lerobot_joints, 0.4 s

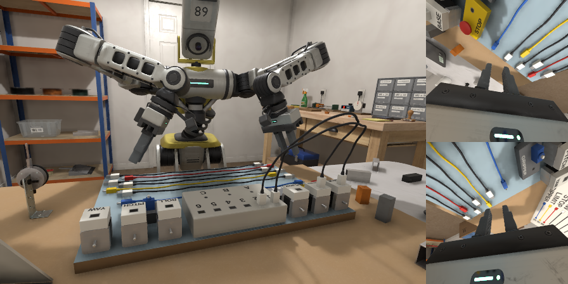R joints 108 31 -115 103 -94 97 -10, 449 -216 122, 9 -48 -87, 97 -15 19, 25. L joints 115 33 -122 108 -88 89 5, 430 222 118, 7 42 -91, -89 -39 -24, 25. Torso joints 313. Base. Camera 1002 -168 285, -94 25 -22, 25 97 3
{"right_j1.pos": 108.3, "right_j2.pos": 31.3, "right_j3.pos": -114.9, "right_j4.pos": 103.4, "right_j5.pos": -93.8, "right_j6.pos": 96.6, "right_j7.pos": -10.1, "right_grip.pos": 23, "left_j1.pos": 114.6, "left_j2.pos": 33.5, "left_j3.pos": -121.9, "left_j4.pos": 108.1, "left_j5.pos": -88.3, "left_j6.pos": 89.0, "left_j7.pos": 4.7, "left_grip.pos": 22, "t1.pos": 313.3, "forward.pos": 0.0, "left.pos": 0.0, "turn_left.pos": 0.0}

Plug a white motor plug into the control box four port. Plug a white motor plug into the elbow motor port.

{"right_j1.pos": 106.0, "right_j2.pos": 28.6, "right_j3.pos": -119.0, "right_j4.pos": 101.7, "right_j5.pos": -96.0, "right_j6.pos": 99.1, "right_j7.pos": -18.3, "right_grip.pos": 23, "left_j1.pos": 112.8, "left_j2.pos": 27.4, "left_j3.pos": -125.6, "left_j4.pos": 106.0, "left_j5.pos": -86.3, "left_j6.pos": 93.9, "left_j7.pos": -5.7, "left_grip.pos": 22, "t1.pos": 312.5, "forward.pos": 0.0, "left.pos": 0.0, "turn_left.pos": 0.0}
